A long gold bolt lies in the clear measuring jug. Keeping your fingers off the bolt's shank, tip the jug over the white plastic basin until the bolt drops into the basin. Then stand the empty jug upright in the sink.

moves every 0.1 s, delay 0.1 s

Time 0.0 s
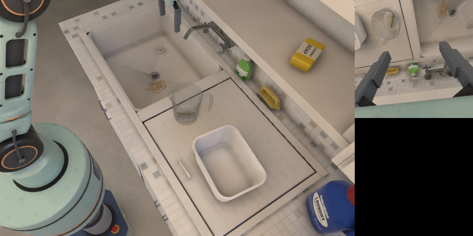C560 R493648422500600500447500585080e429570355

hold
R502503498500501500500
R506509496500502499495
R512520490500505498500
R519531485501509498497
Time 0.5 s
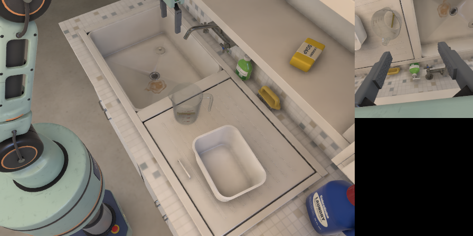C560 R495650421501600500448500586075e429570355

R524540480501511497500
R527544478501512497496
R527545477501513496500
R526546477501513496496
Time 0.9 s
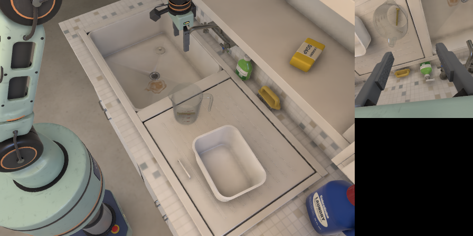C560 R504665414504600501461501592068e433572355

R526546476501513496500
R527546476501513496496
R528545477501513496500
R529545478501513496497
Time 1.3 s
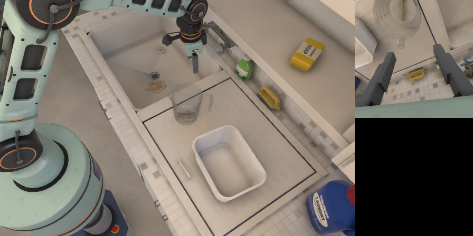C560 R514682405509600501478501597060e440576357

R529543479501512497500
R529540482501511497500
R524532486501509497500
R517522491501507497500
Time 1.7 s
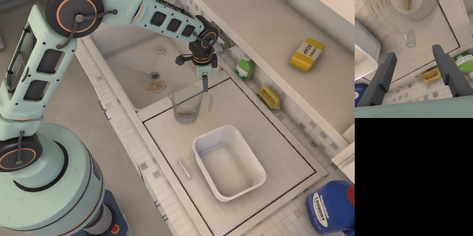C560 R525698398513599500493501600057e449583360

R510512495
hold
hold
hold
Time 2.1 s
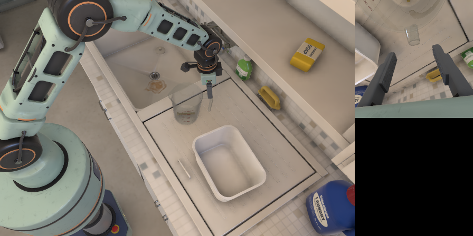C560 R529703396515599501498500600057e453587361

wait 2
R501506500
R502514500
R505526500
R507534500
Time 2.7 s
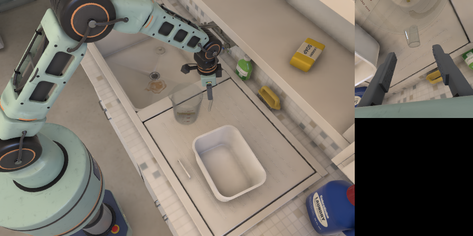C560 R529706396515599500498500600057e454588362

R507538500
R507536500
R505529500500499500500
R504523500
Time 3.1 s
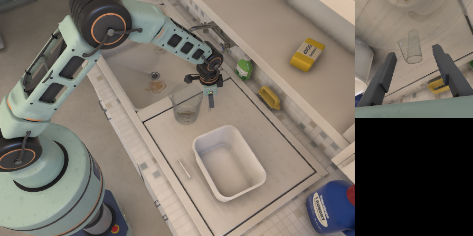C560 R532720396515599500498500600057e460596365

R502515500
R502509500
R501504500
hold
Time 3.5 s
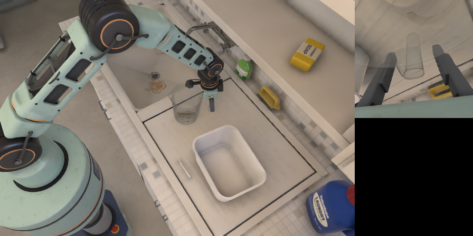C560 R533726396515599500497500600057e463600366

hold
R500499500500500500460
R500499500500500500460
R500499500500500500460
R499500500500500500460
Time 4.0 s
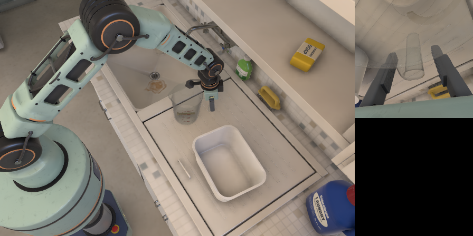C560 R533726396515599500497500600043e464600366

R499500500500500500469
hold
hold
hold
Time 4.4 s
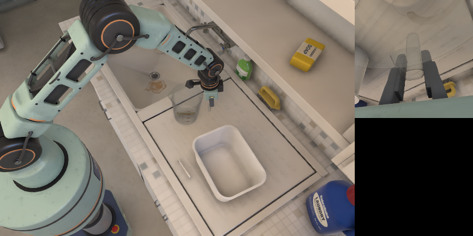C560 R533726396514599500497500600022e464601366

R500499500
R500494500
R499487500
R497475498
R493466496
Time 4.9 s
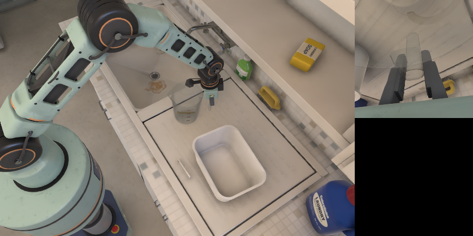C560 R533723397515599500497500600022e463599366

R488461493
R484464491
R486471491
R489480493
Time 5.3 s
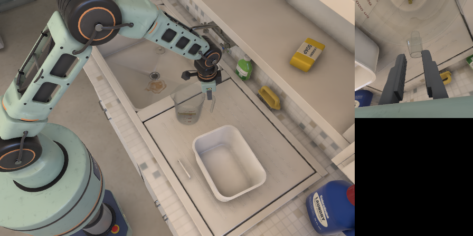C560 R529710394515599501497500600023e456590362

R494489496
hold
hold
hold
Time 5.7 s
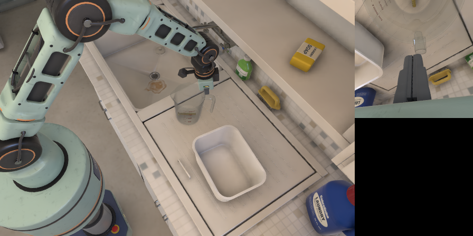C560 R527706393515599500497500600000e453586360

hold
R500499500500500500540
R500499500500500500540
R500500500500500500540
R499500500500500500540
R499500500500500500540
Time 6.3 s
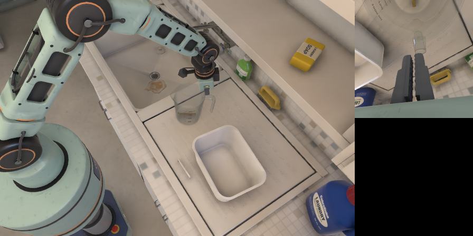C560 R527706393515599500497500600014e453586360

R499499500500500500517
R500499499
hold
R502501500
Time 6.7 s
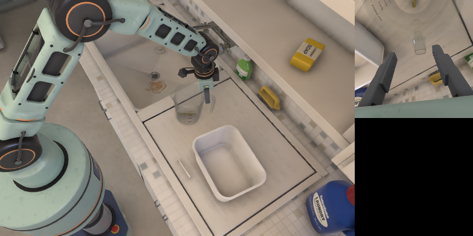C560 R527706393515599500497500600056e453586360

R505506503500501500500
R510513505500502500500
R515524507500503500500
R517531506500503500500
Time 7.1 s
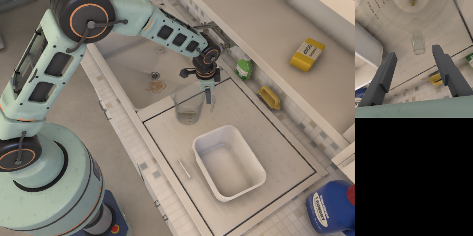C560 R528708393514599500498500600056e454588361

R514535504
R510533502
R506528500500501499500
R504521500
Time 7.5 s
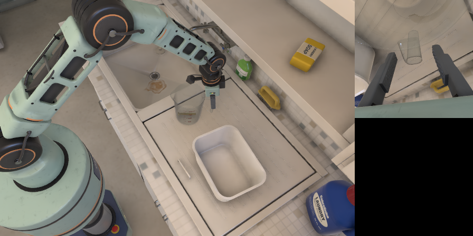C560 R534720395514599500501500600056e462598365

R503513500
R501507500
hold
hold
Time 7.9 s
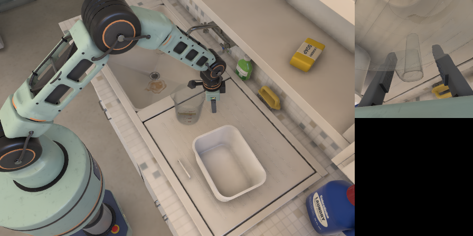C560 R535726395515599499501500600056e464602367

hold
R500499500500500500460
R500499500500500500460
R500500500500500500460
hold
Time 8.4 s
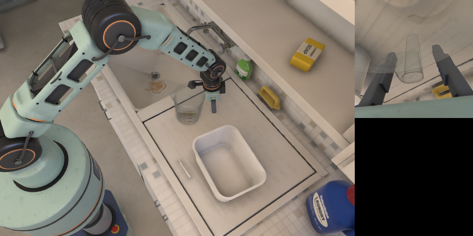C560 R535727395515599499501500600054e464602367

R500500500500500500460
R500499500500500500478
hold
hold
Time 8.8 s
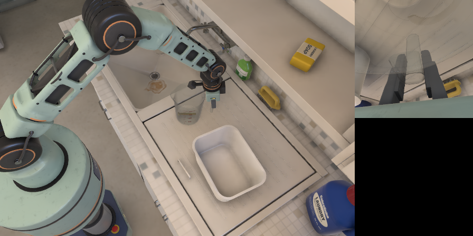C560 R535727395515599499501500600022e464602367

R500497500
R500492500
R498484499
R495473497
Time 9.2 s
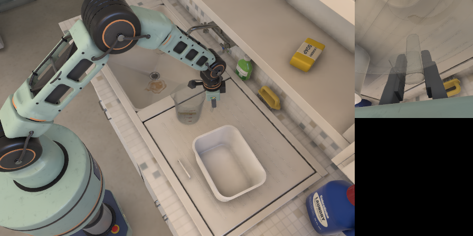C560 R536725396515599499501500600022e464601367

R492464495
R487460492
R484463491
R485472492
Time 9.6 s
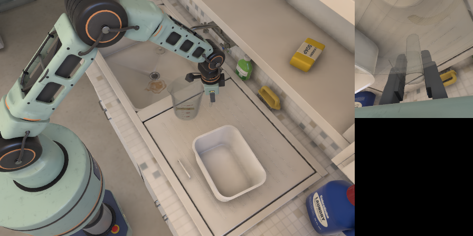C560 R532713393516599500501500600022e459593364

R490482494
R496491497500500501500
hold
hold
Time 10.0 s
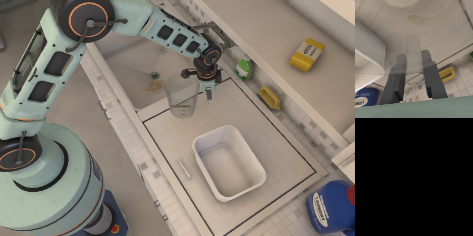C560 R529707391515599499501500600022e453587361

hold
R501496497500500498500
R504491494500500495500
R508482488500500490500
R512474483500500485500
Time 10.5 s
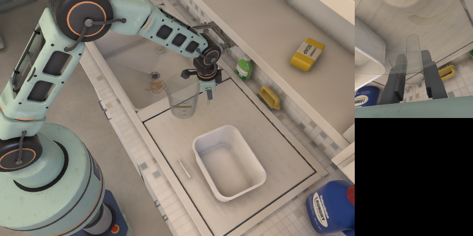C560 R530706391518598500501500600022e452586361

R515466480499500481500
R516461479499500480500
R516458479499500480500
R516458478499500479500
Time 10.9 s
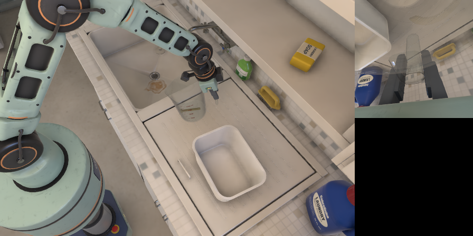C560 R535695384540592499501500600022e443579360

R515460478499500479500
R514464478499500479500
R512469478499500479500
R511474476499500479500
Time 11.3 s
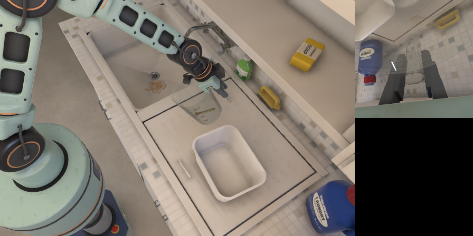C560 R542680376564577499501500600022e431574363

R509478476499501479500
R509481475499501479500
R509485474499501479500
R509488473499500479500
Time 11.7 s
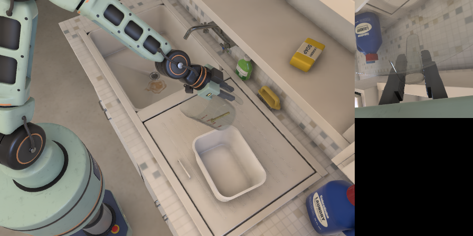C560 R546671367582557499501500600022e422579378

R510491472499501478500
R512492471499501478500
R516494470499501479500e527551534
R519494468499501479500e534553526
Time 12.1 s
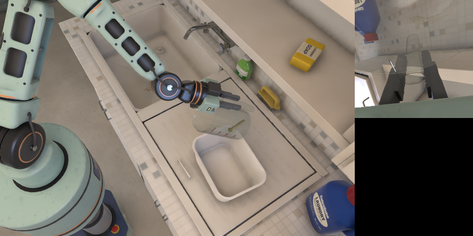C560 R550668357595531498502500600022e425593394

R518496469499502479500e537556521
R515497472499502479500e536555515
R509499476499502479500e532555512
R502502479499502479500e528555509
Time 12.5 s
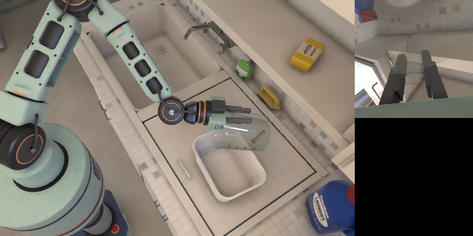C560 R557666346600505496504500600022e438613402

R495503483498502479500e523553507
R490503486498501480500
R487504489498501481500
R486504490499501483500
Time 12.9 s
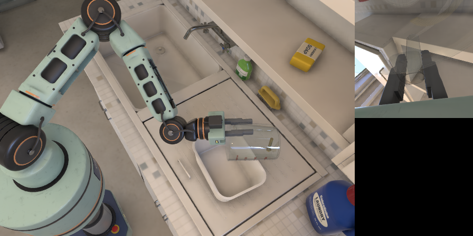C560 R556667339597478495505500600022e447633405

R485504492499501484500
R485504493499500485500
R484504494499500486500
R485504495499500487500
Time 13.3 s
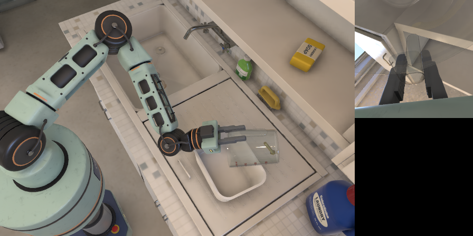C560 R551669336590458494506500600022e451646406

R487503496499500489500
R491502497499500492500
R495501498
R498499499500500498500
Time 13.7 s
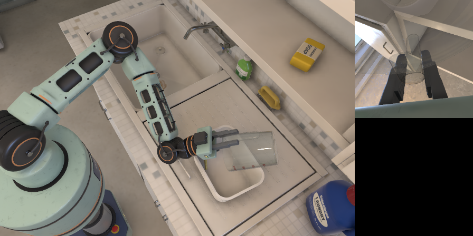C560 R546670334583445495506500600022e453654405

hold
R500499500500500499500
hold
hold
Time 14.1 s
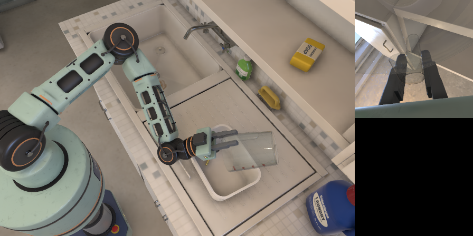C560 R546670334583444495506500600022e454655405

hold
R501496503500501502500
R502493508501502505500
R504488518501503510500
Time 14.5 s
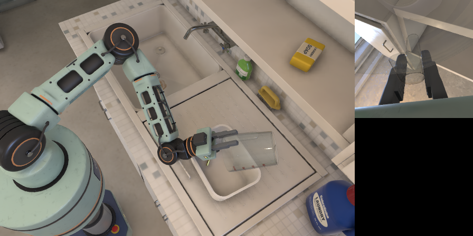C560 R546670334583444495507500600022e453654405

R504485526502504515500
R503485532503505518500e457443515
R501486535503506519500e451439512
R498490538503506520500e449443507
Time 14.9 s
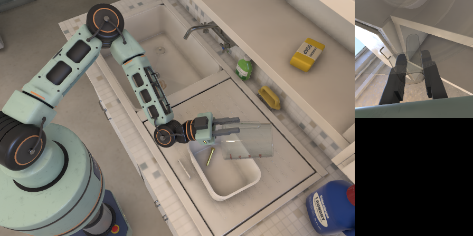C560 R548666343591460489512500599022e442638410

R495494540504507520500
R490499543504507519500
R485504546505508519500
R479509549505509518500
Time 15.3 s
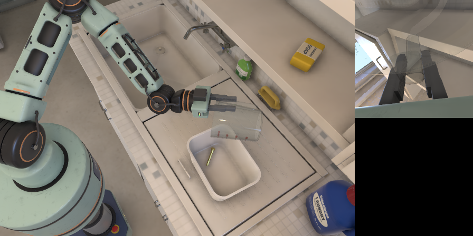C560 R546663357597485479521500598022e423618411

R475512549505510517500e439502514
R474515545505509514500e443523520
R476515539505507511500e457515512
R478515535505507509500e478488496
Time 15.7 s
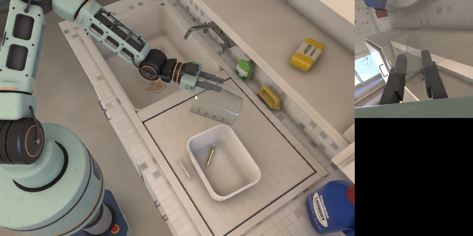C560 R537668375594508468533501595022e401616415

R475517535505508511500e497459478
R471520539506510513500e509448470
R467523542508511516500e516453469
R466524543509511517500e519464473
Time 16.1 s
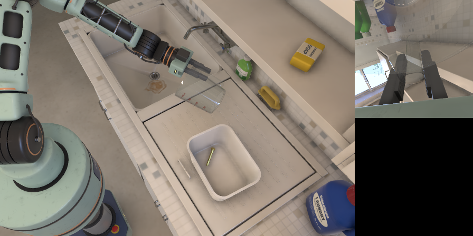C560 R527674389588524460542500591022e396606410

R467525541510511517500e521476479
R469524540510510516500e521485485
R470523539511510516500e521491489
R471523538511510516500e521496493
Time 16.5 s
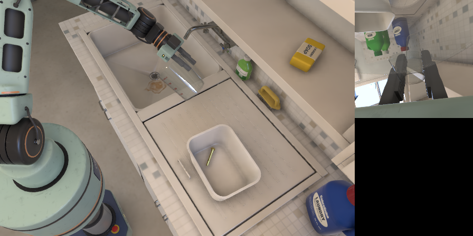C560 R514684405575547453554500584022e403596402

R471526538512510516500e524499494
R471528539512509515500e532500492
R471533541513509515500e539503490
R471536541514509515500e543507491
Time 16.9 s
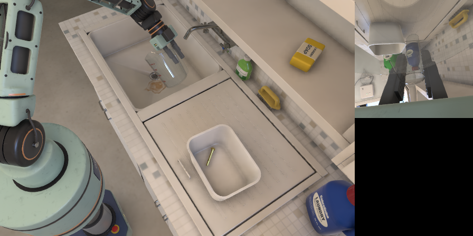C560 R503693420557567453563500577022e412595400

R472543539514508514500e545513493
R474548537514507513500e546518494
R476553531513506513500e547523495
R479556526513505512500e548527494
